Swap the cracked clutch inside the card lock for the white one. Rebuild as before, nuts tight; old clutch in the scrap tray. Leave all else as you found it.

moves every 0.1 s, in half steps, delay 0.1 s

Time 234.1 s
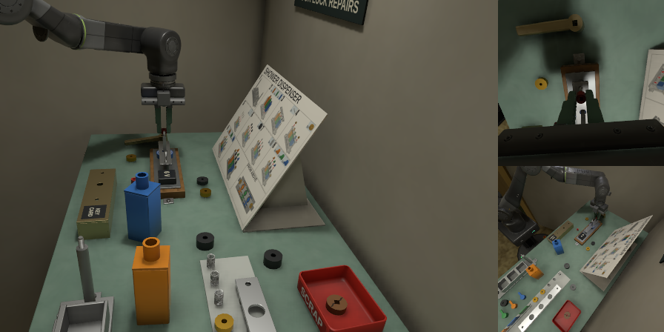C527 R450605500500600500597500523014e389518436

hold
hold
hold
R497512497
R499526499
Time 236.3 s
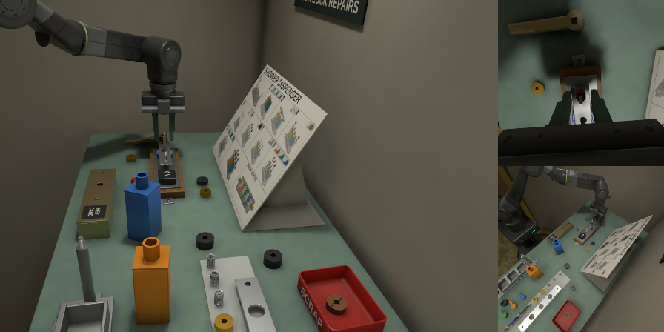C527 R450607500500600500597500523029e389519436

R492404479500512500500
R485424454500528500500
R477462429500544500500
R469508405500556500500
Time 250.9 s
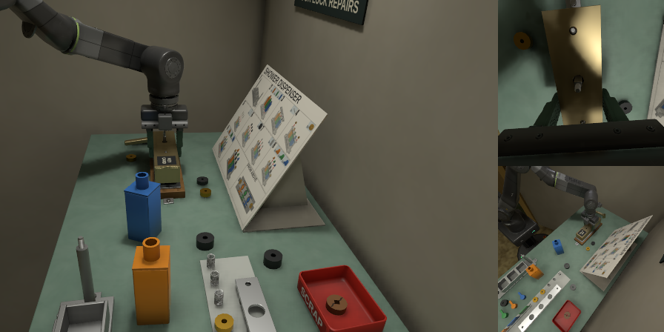C527 R455612478500600500597500523058e391511426

R499516499
R499512499
hold
hold
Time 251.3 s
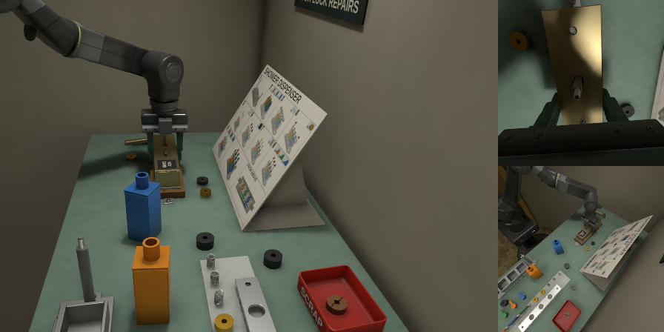C527 R455615478500600500597500523058e392512427

R498500496500500500513
hold
hold
hold
hold
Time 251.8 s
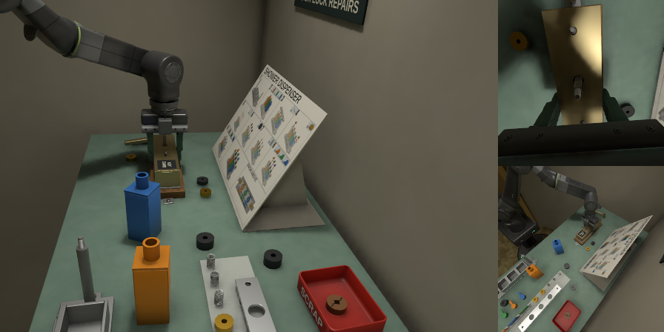C527 R455615478500600500597500523061e392512427

R499498499
hold
hold
R500476497
R497452497
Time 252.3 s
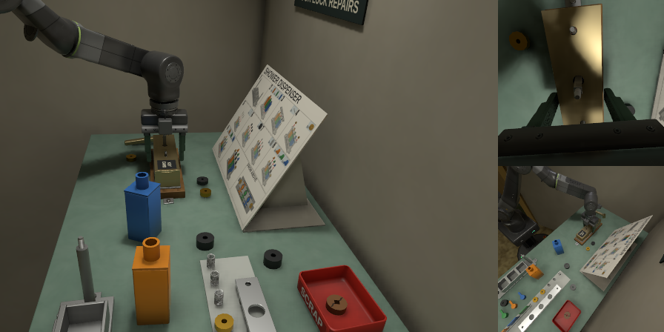C527 R455615478500600500597500523071e392512427

R491432495500496500500
R481432491500492500500
R448458480500474500500
R414492477500456500470
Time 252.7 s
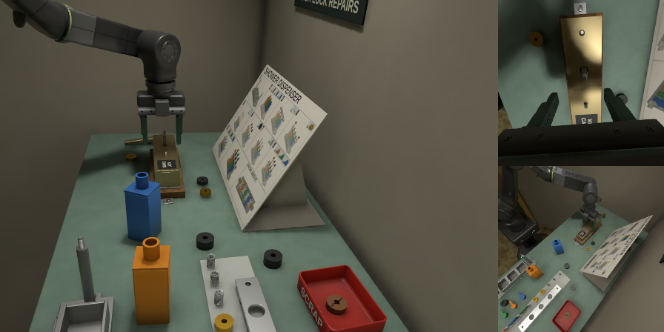C527 R450602476500600500595500532071e386505421

R399516496500442500500
R408530525500436500500
R431540556500436500500
R454540579501442501500
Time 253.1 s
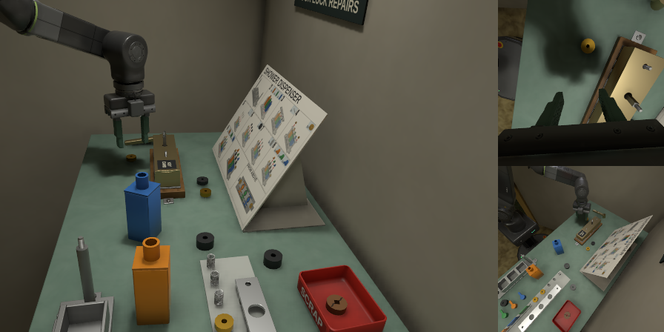C527 R433607479501600500576500565044e378502420

R475532579501456501500
R489522563500470500500
R496510534500484500500
hold
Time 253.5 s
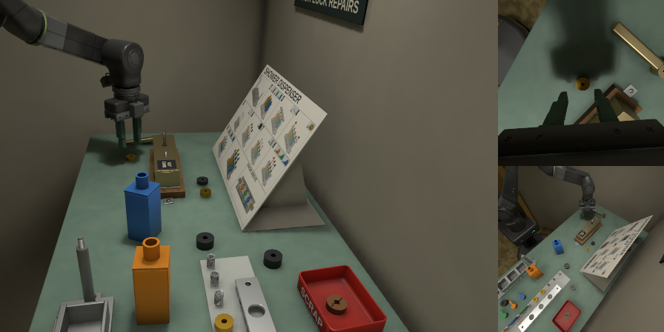C527 R428613494500600500553500585041e377508431

hold
hold
R498518496
R498538496500504500500
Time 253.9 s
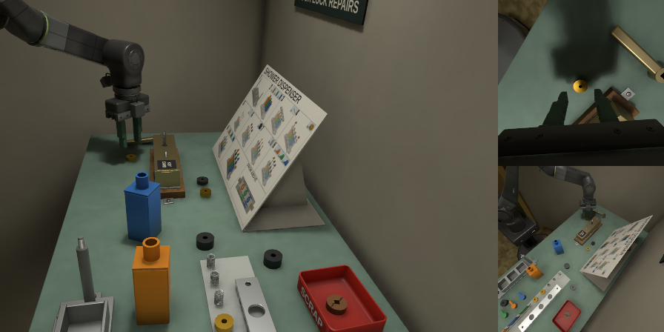C527 R428613495500600500552500585041e377509432

R497546497
R499540499
R499530499
R500522497503502500460
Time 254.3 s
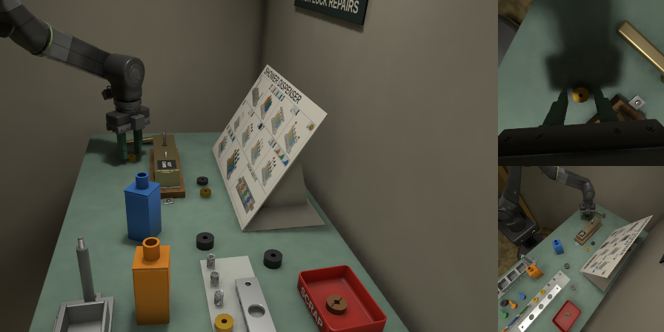C527 R428624495500600500554500584041e379513436

R500510497
R498502496500500500500
R499498499
hold
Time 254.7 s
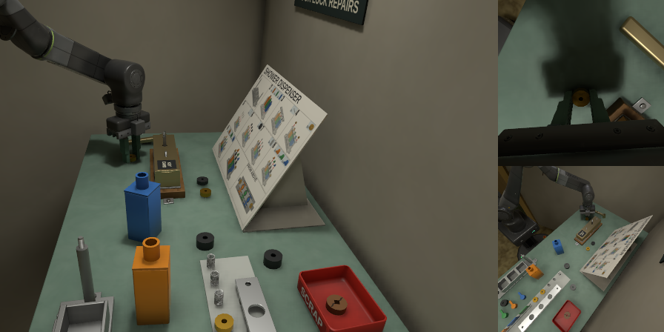C527 R428625494500600500554500584025e379513436

hold
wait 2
R501478499500496500500
R506454500500488500500
R519430503500466500500
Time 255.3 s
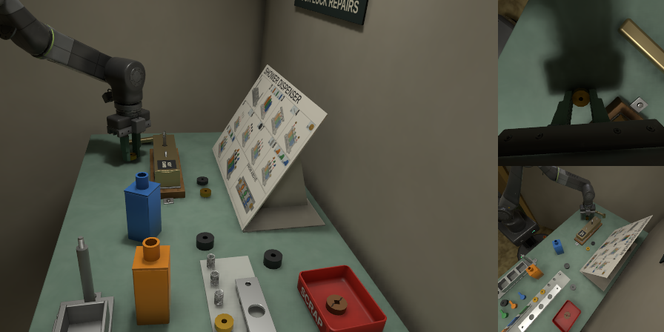C527 R428622495500600500552500585025e379513436

R533420505500440500500
R546422509500420500500
R553432510500410500500
R554450511500404500500
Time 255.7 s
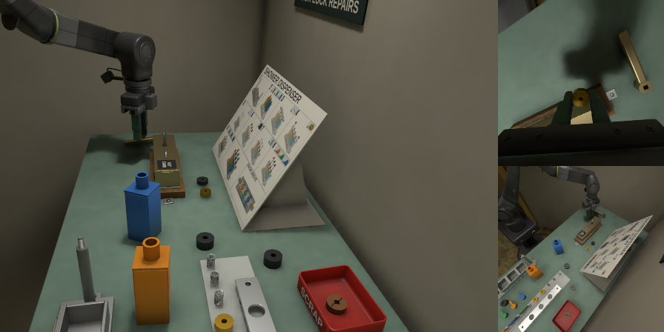C527 R438605497500600500499500600025e381511432

R556466512501404499500
R552490511501408499500
R545506510500420500500
R526508504500452500500
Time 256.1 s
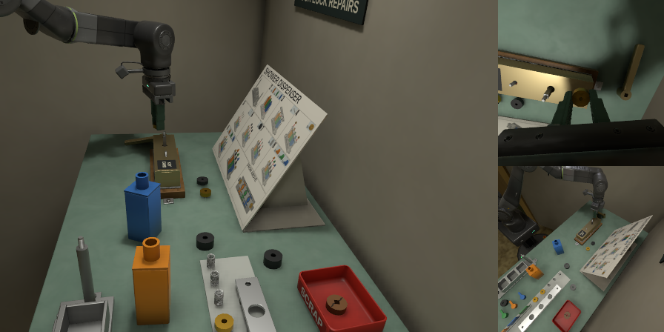C527 R448602499500600500444500583025e386515434

R508502500500482500500
hold
hold
R499506499
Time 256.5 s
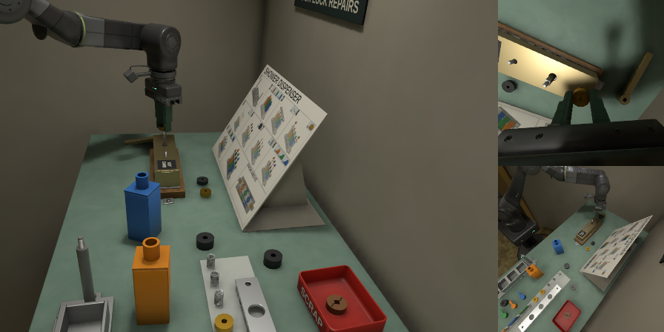C527 R450603500500600500432500573025e388518436

R497512497
R497518497
R497518497
R499512499
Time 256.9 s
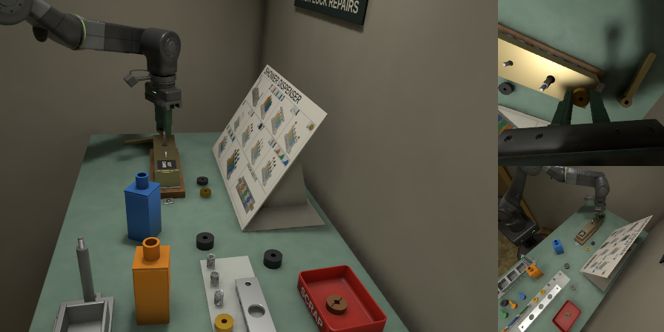C527 R450606500500600500432500574025e389518436

hold
hold
R500500497500530500500
R500500497500564500500
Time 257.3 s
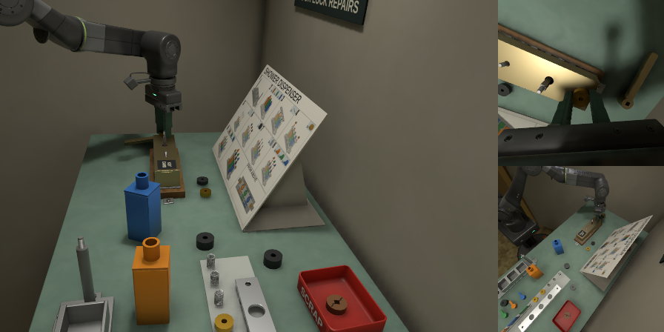C527 R450607500500600500434500575025e389519437

R500500497500592500500
R500500497500608500500
R499500499500616500500
R499500499500618500500
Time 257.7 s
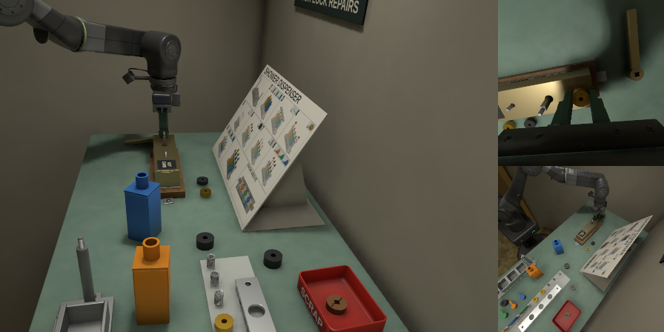C527 R450607500500600500498500600025e389519437

R499500499500620500500
R499500499500620500500
R499500499500620500500
R499500499500620500500
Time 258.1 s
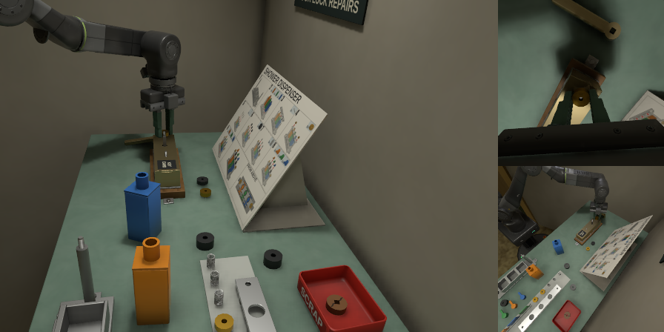C527 R450607500500600500575500566025e389519437

R499500499500620500500
R499500499500618500500
R499500499500618500500
R499500499500620500500
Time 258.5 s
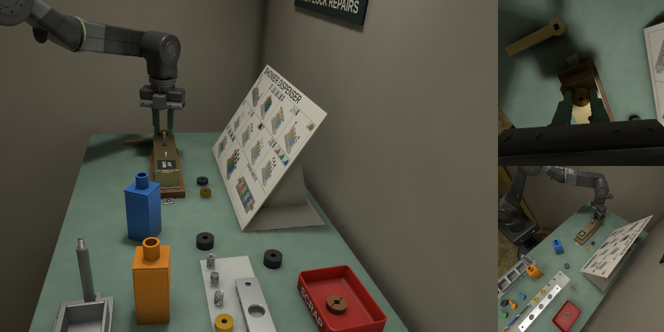C527 R450607500500600500599500484025e389519436

R499500499500620500500
R499500499500620500500
R499500499500620500500
R499500499500618500500
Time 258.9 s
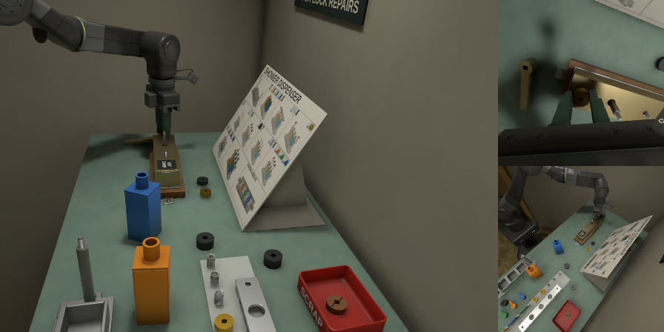C527 R450607500500600500551500414025e389519436

R499500499500618500500
R499500499500620500500
R499500499500620500500
R499500499500620500500
